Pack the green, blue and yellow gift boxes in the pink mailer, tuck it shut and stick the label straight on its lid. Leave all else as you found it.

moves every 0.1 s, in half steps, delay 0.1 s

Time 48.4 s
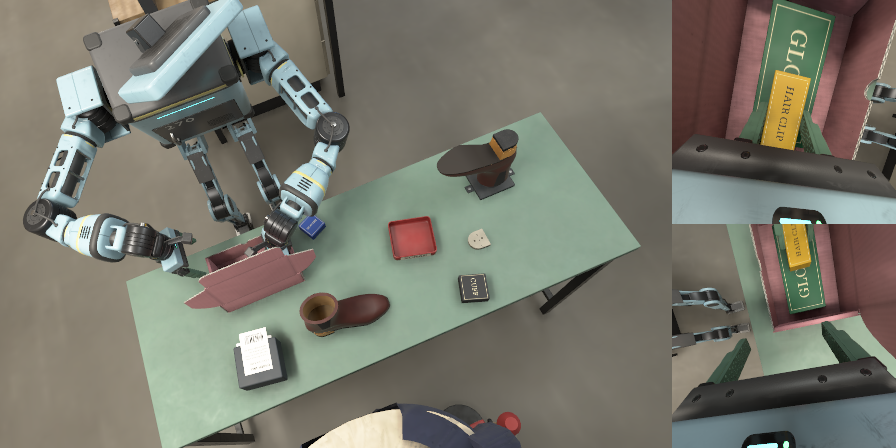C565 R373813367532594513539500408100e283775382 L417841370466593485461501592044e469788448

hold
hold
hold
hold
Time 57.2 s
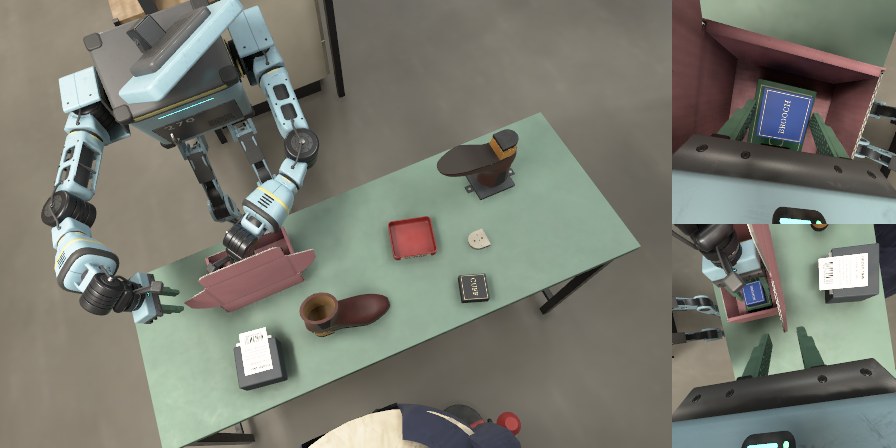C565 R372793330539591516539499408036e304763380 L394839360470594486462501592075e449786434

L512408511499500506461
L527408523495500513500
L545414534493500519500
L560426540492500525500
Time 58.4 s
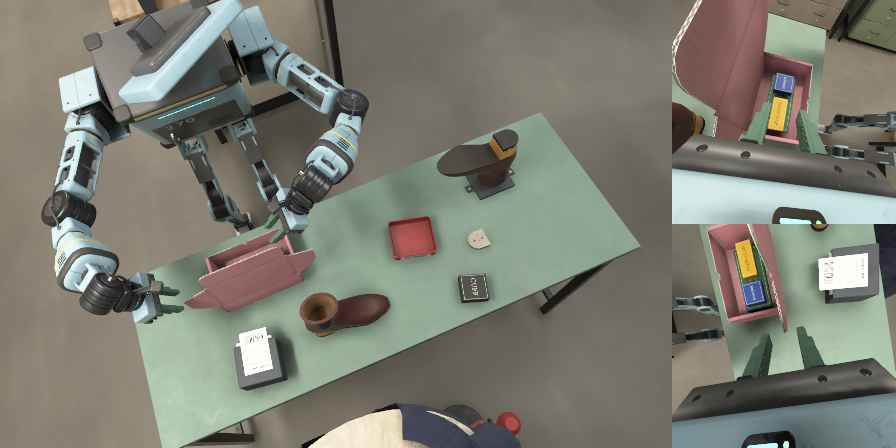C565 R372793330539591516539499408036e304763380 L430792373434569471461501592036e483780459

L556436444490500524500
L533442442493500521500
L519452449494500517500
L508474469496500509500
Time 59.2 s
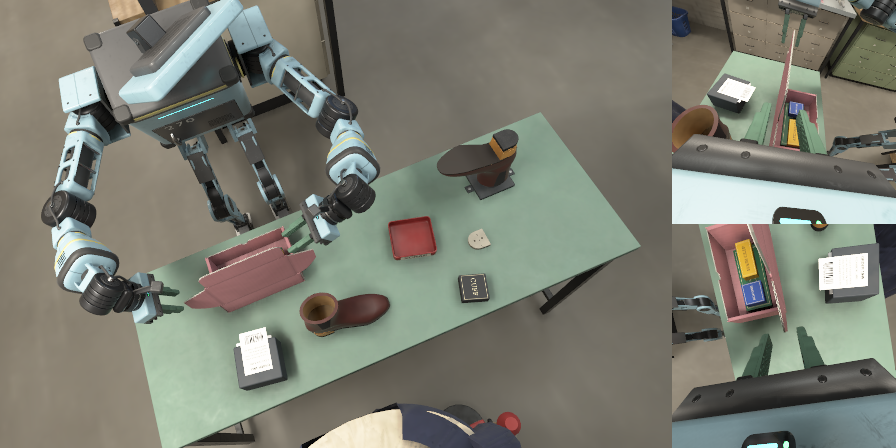C565 R372793330539591516539499408036e304763380 L444775359420549466462501592036e475773449

R504508501 L493504496
R510516502 L485508492
R513526505 L476512488
R515534506 L470516486
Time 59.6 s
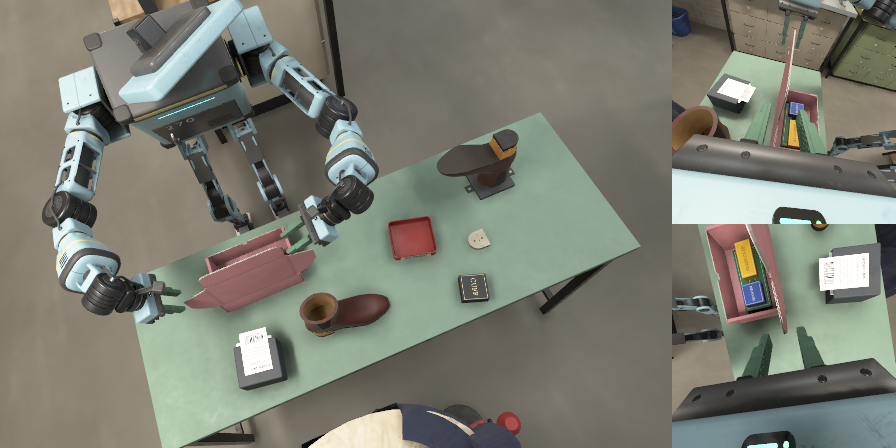C565 R373795330539591516539499408036e305764380 L443776358420550466462501592036e474773449

R517540506 L467520485
R517538506 L467520485
R515534506 L470518488
R511528505 L475516492
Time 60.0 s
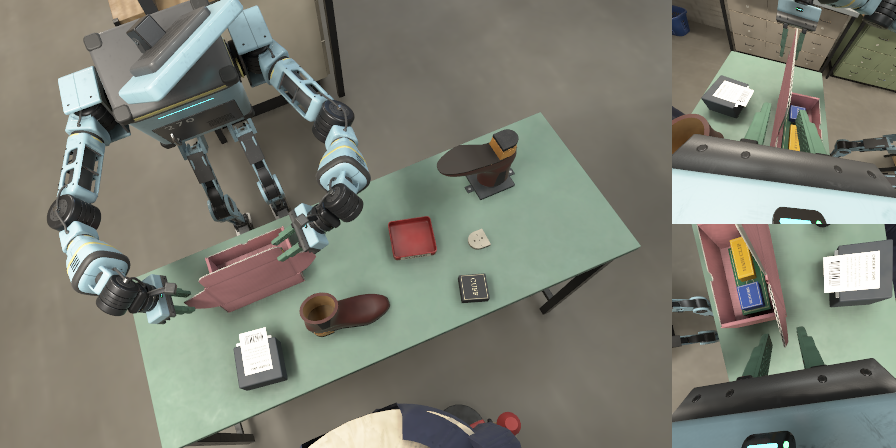C565 R377803332539591516539499408036e305768380 L436780355420550466462501592036e472775447

R506516501 L487508495
R502506500
L500500500
R500500502500500500464 L500500500500500500464
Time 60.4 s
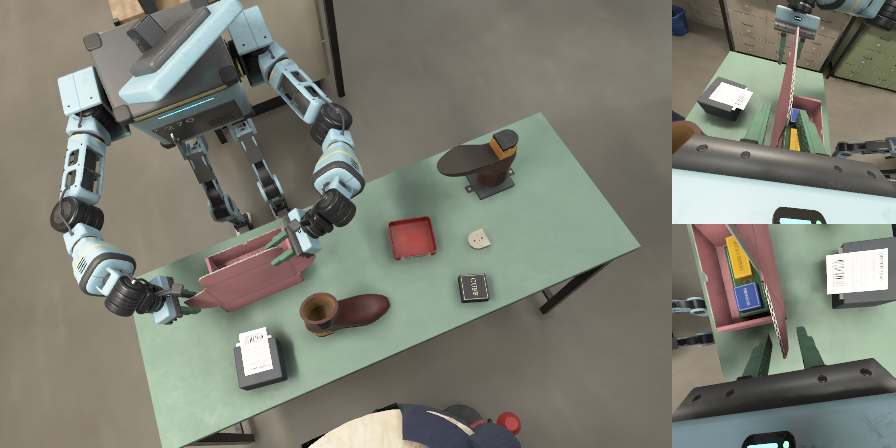C565 R378807332539591516539499408036e305770380 L433782354420550466462501592036e470776446

hold
L500500500
hold
hold
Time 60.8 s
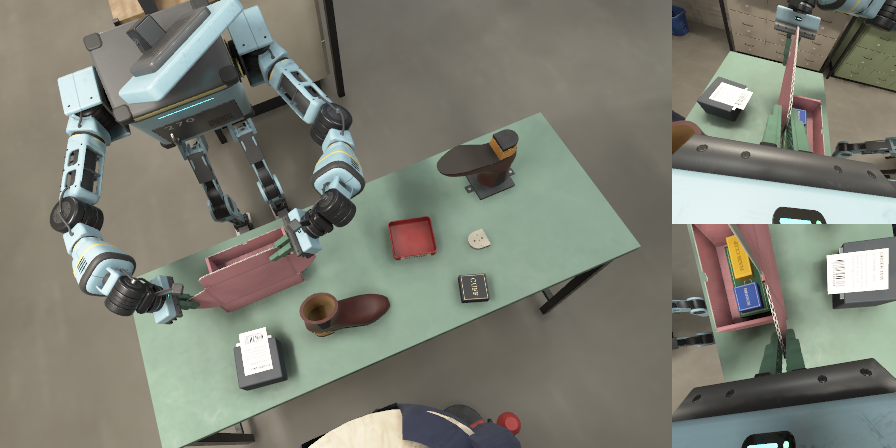C565 R378807333539591516539499408003e305770380 L433782354420550466462501592003e470776446

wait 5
L502500499
hold
hold
L501502502487498495500
L500502506472498489500
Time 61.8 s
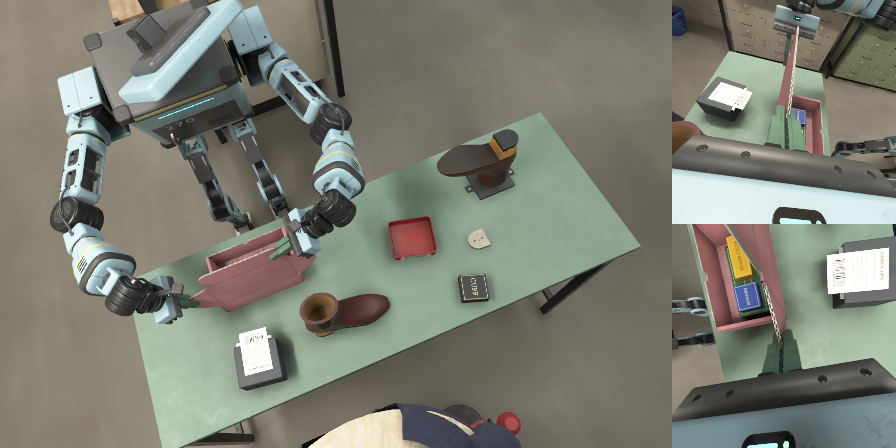C565 R378807333539591516539500408002e305770380 L433782354420550467462501593002e470776446

L499504510458498485500
L497506512451498481500
R500500500 L497508512447498480500e540536554
L497508512447498480500
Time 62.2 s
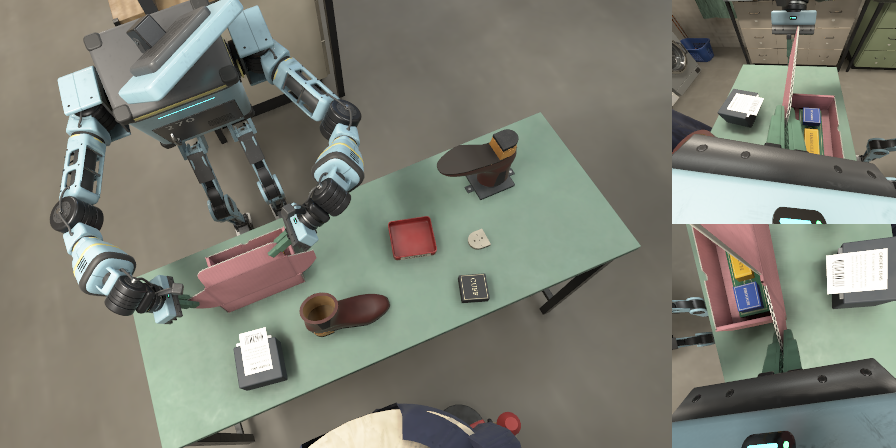C565 R378807333539591515539499408002e305770380 L432782356425547453464530588002e477783454

L499510512446498478500
L497512512446498478500
L499512510446498478500
L500514508447498480500
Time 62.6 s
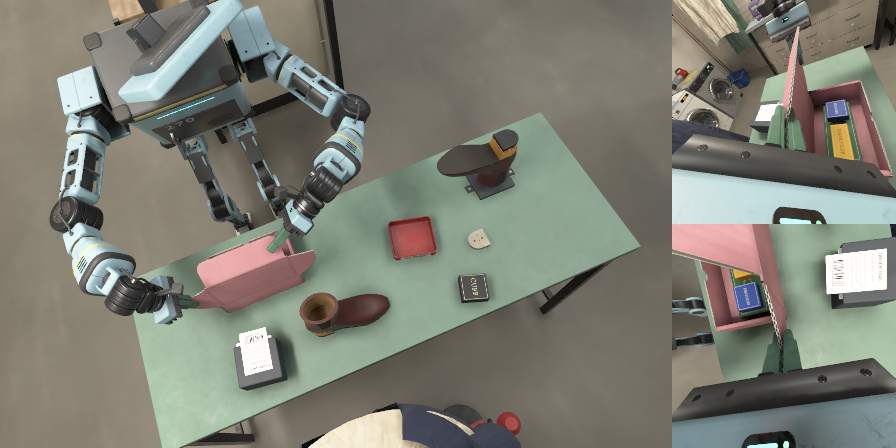C565 R378807332540591515539499408002e305770380 L431783359432537437471566569002e483790464

L500514506448498478500
L501514504448498478500
L501516504446496478500
L501516502447496480500
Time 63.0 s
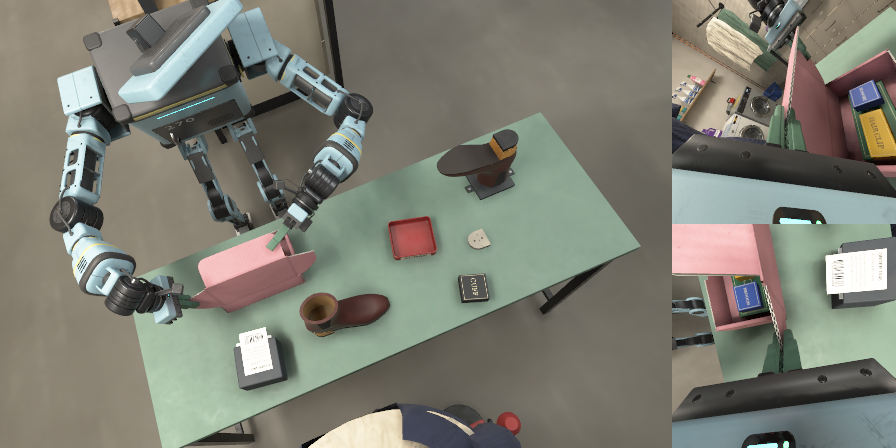C565 R378807332539591515538499408002e305770380 L430786361436521426484591539002e484800472

L502514500451496481500
L502510499461496484500
L502504499485496494500
L503496497511496505500
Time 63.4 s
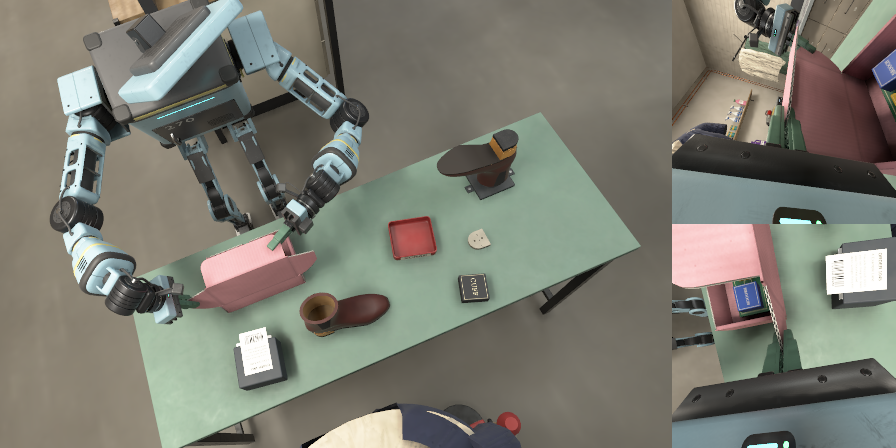C565 R378807332539591515538499408002e305770380 L430789362438503421497600505002e480811476

L503490497534496513500
L503484495547496518500
L504484493554498522500
L504486493554498522500
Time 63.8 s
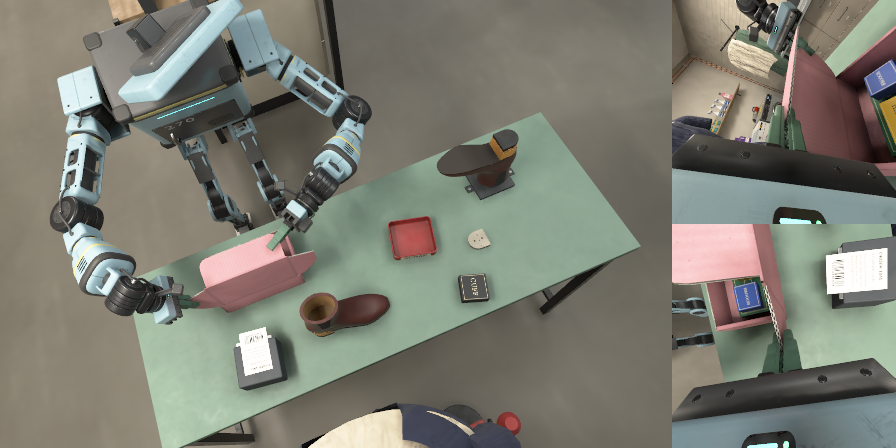C565 R378807332539591515538499408002e305770380 L430787361438514423489596526002e483804474

L503488495545496518500
L503490495535496515528
L503494497518498509500
L506496501505498503500
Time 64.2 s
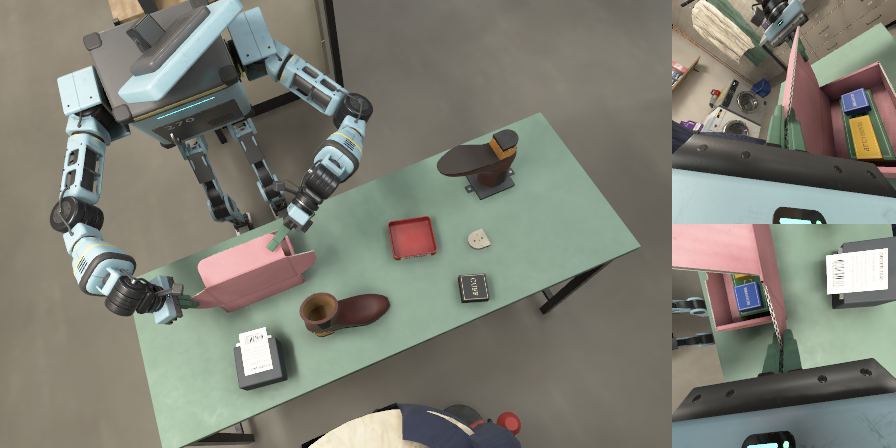C565 R378807333539591516539499408002e305770380 L431785360434530431477579557002e484795468

L512492511504498501500
L522486520506498501500
L534482527510500502500
L542482531516500504506
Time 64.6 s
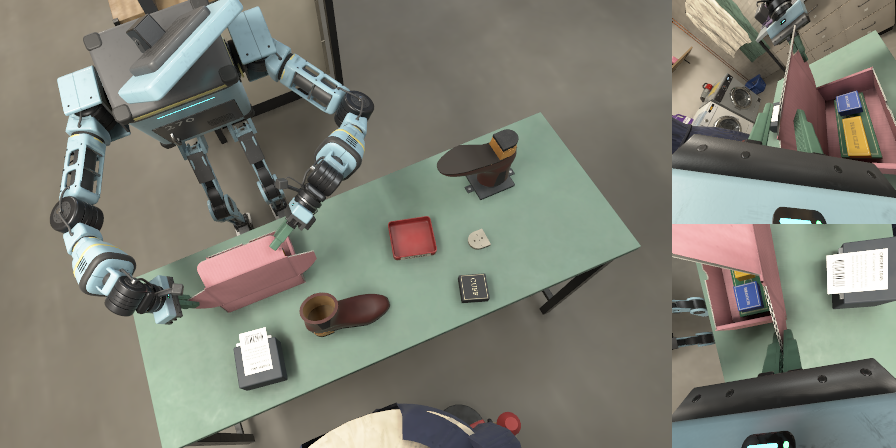C565 R378807333539591516539499408002e305770380 L433783362435533432474575561030e486793469

L542492523525496500500
L536504511532494496500
L531516500537490491500
L528524495545488487500
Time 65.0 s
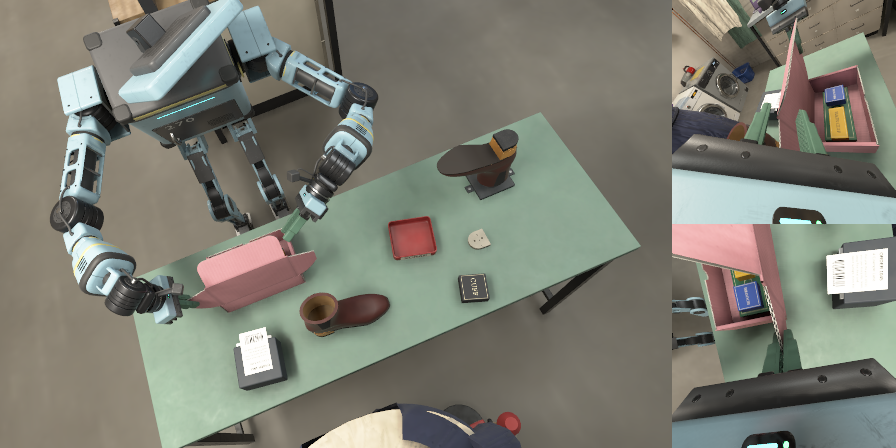C565 R378807333539591516539499408002e305770380 L442781367436544437472564572036e489787472

L527528490547488485500
L527528490545488487500
L529528491545488487500
L529526493545490487500
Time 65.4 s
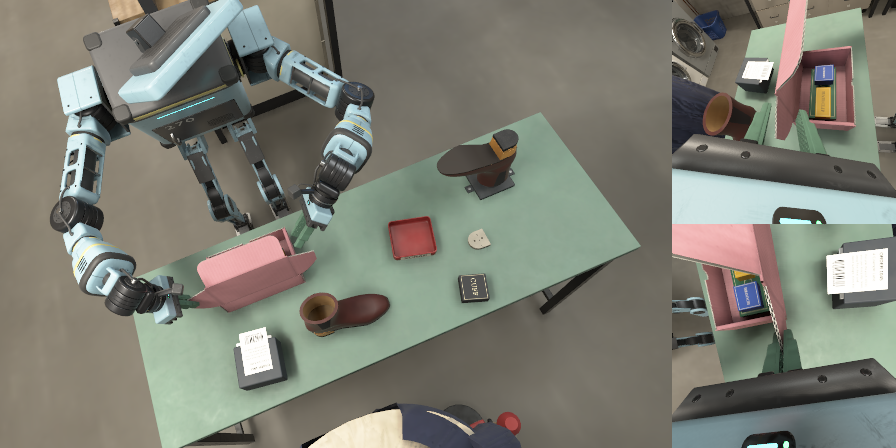C565 R378807333539591516539499408002e305770380 L448787365446568450470539587036e486778464

L526526494545490487500
L524526494543488486500
L518528494534490488500
L506534493525494492500
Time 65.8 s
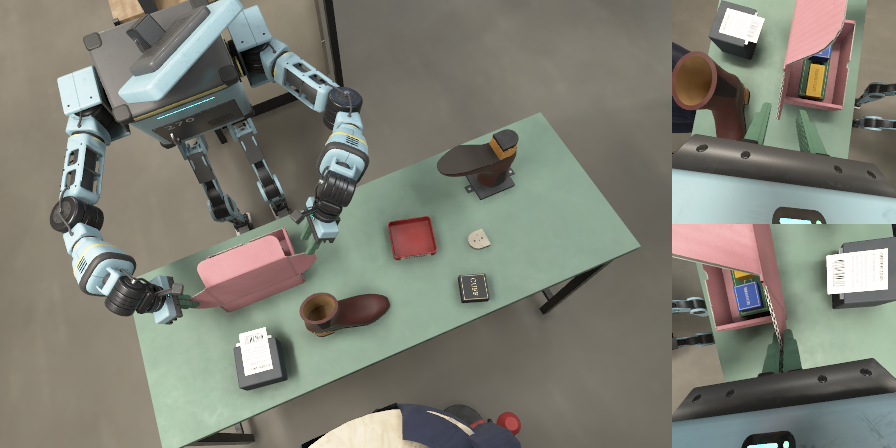C565 R378807333539591516539499408002e305770380 L454793364456586473465512593036e477769452

L494542492516496496500
L485546492
L483544494500500498500
L485534494500500500464
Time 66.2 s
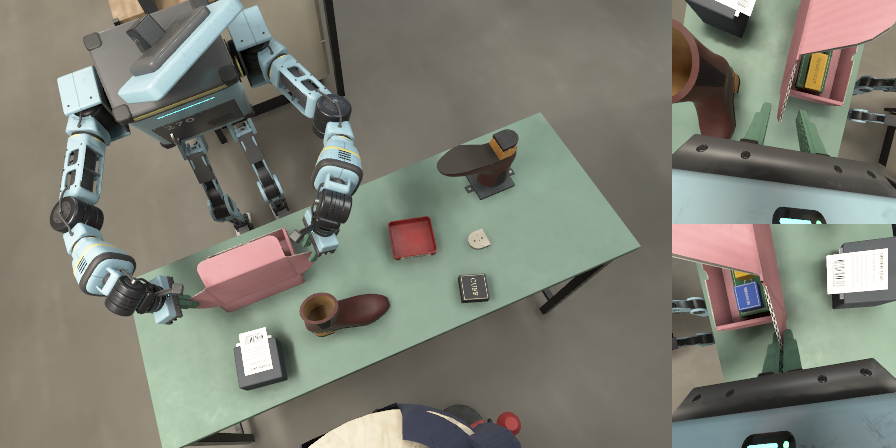C565 R378807333539591516539499408002e305770380 L453801362460590483462501592036e472769447

L491518496500500500500
hold
L500500500
hold
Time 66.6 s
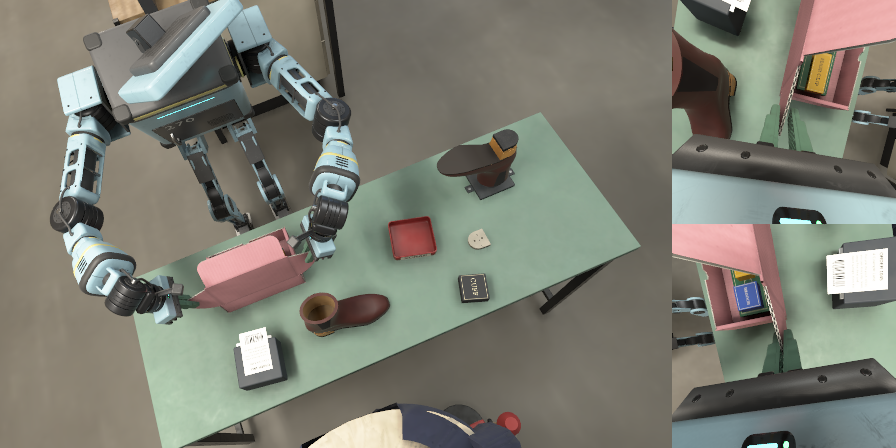C565 R378807333539591516539499408002e305770380 L451806361461590483462501593006e471771446

hold
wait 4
L500500502
hold
hold
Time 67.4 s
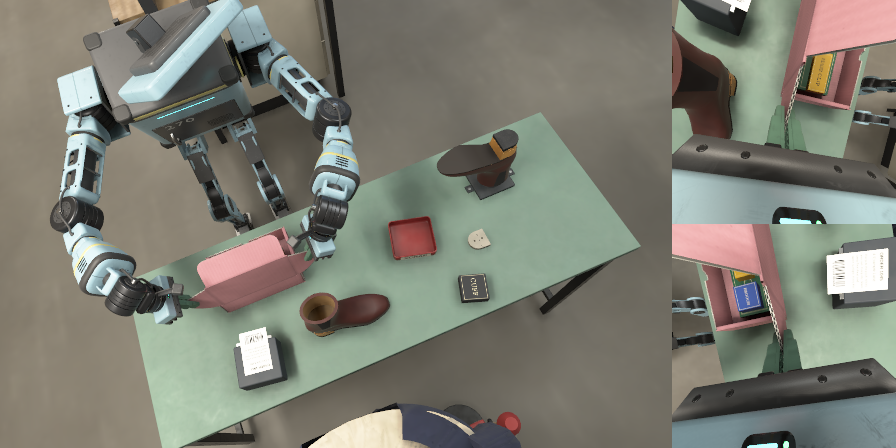C565 R378807333539591516539499408002e305770380 L451806361461590483462501592002e471771446

hold
R499498504500514500508 L497500505500488500508
R497498512500528500500 L496500509500476500500
R496500517500538500500 L495500513500464500500
R497500520502546500500 L492500515500456500500
